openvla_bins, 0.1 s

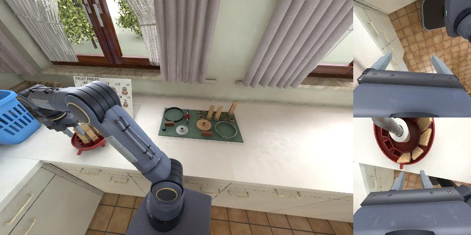R -495 80 582, -1 69 73, 98 -13 13, 42. L -504 268 127, 1 69 72, 86 37 -36, 110. Base. Head -74 46. Camera 662, 0 -69 -72

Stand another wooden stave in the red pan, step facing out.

144 115 133 128 134 135 98 128 128 128 128 128 128 255 128 128 128 128 128
